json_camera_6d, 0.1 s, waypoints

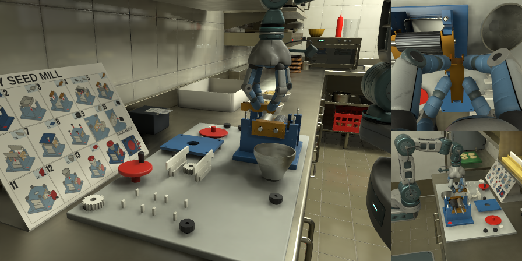R 183 -72 808, -1 96 29, -93 9 -34, 31, tips 0 -24 156, 25 0 157, 0 26 157, -24 0 157. Base. Camera 1199, 1 -95 -30
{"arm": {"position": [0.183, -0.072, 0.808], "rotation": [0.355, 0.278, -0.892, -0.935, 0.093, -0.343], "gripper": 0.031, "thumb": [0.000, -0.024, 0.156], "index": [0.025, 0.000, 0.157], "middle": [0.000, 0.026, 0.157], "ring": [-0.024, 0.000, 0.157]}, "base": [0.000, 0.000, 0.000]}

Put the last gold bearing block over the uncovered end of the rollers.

{"arm": {"position": [0.226, -0.087, 0.867], "rotation": [0.368, 0.284, -0.885, -0.930, 0.105, -0.353], "gripper": 0.016, "thumb": [0.000, -0.011, 0.150], "index": [0.003, 0.000, 0.146], "middle": [-0.001, 0.006, 0.147], "ring": [-0.004, 0.000, 0.147]}, "base": [0.000, 0.000, 0.000]}
